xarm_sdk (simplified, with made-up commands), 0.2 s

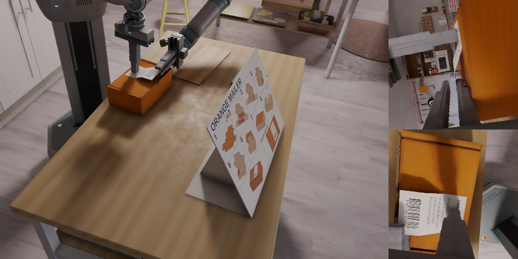R 494 181 92, -3 -4 -100, -68 -73 5, 0. L 534 263 102, 77 -64 -4, -3 3 -100, 13. Base. Camera 1572 33 768, -70 26 -67, 29 95 6
right.set_servo_cartesian([494.1, 181.4, 92.4, 177.2, -0.1, -42.8])
right.set_gripper_position(0)
left.set_servo_cartesian([534.4, 262.6, 102.1, -92.3, 0.3, -129.6])
left.set_gripper_position(87)
base.move(0.0, 0.0, 0.0)

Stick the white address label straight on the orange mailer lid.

right.set_servo_cartesian([493.5, 181.3, 87.8, 177.0, 0.0, -42.8])
right.set_gripper_position(3)
left.set_servo_cartesian([539.2, 299.8, 113.9, -92.1, 0.3, -129.5])
base.move(0.1, -0.1, 0.0)
